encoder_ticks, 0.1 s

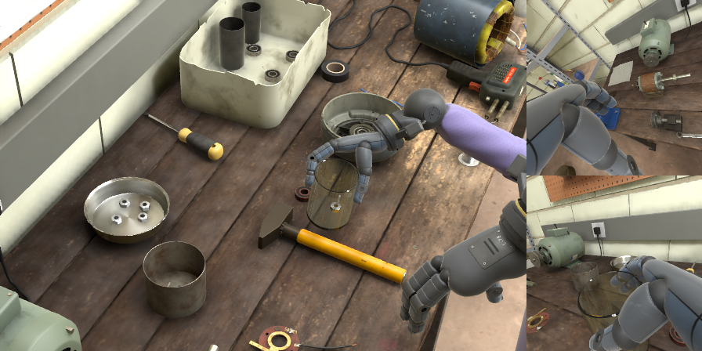R joints -29 34 63 121 82 -61 28, 335 -533 134, 53 53 -66, 78 -61 14, 68, tips 15 0 106, 26 83 107, 7 83 107. L joints 129 -1 -79 89 -94 101 -91, 406 -82 375, 0 0 -100, -100 0 0, 83, tips 17 11 104, 26 -92 107, 7 -92 107. Torso joints 361. Camera 828 417 1110, -27 -69 -67, -94 33 3
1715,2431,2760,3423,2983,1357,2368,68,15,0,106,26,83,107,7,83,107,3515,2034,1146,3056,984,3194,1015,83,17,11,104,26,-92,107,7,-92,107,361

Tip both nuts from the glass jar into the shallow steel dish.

1775,2535,2679,3355,2898,1400,2379,53,18,28,104,26,62,105,7,71,107,3515,2035,1146,3057,984,3194,1015,83,17,11,104,26,-92,107,7,-92,107,361
